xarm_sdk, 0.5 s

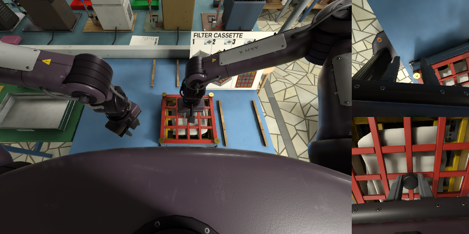R 395 -58 88, 1 0 -100, -4 100 0, 28. L 291 171 181, 0 0 -100, 87 -48 0, 40. Base. Camera 113 2 668, 42 0 -91, 1 -100 0
right.set_servo_cartesian([395.4, -58.1, 87.6, 179.9, 0.6, -177.8])
right.set_gripper_position(216)
left.set_servo_cartesian([290.8, 170.5, 181.0, 179.9, -0.1, 61.0])
left.set_gripper_position(311)
base.move(0.0, 0.0, 0.0)

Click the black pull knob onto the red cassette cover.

right.set_servo_cartesian([394.4, -59.3, 90.2, 180.0, 0.2, -177.8])
right.set_gripper_position(0)
left.set_servo_cartesian([292.6, 170.3, 181.1, 179.9, -0.1, 61.0])
base.move(0.2, 0.0, 0.0)
